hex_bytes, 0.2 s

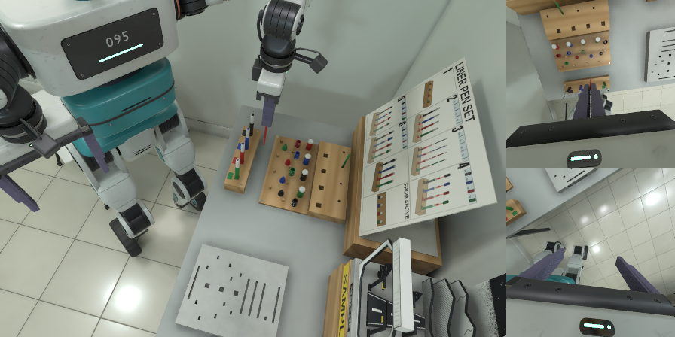R -318 556 319, 0 100 0, -75 0 -66, 128. L 78 577 532, 1 100 -1, -24 0 -97, 4. Base. Camera 817, 6 83 56, 100 -7 0

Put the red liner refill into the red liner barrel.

80080080080080080000066180A7C0800800800FFD800800800
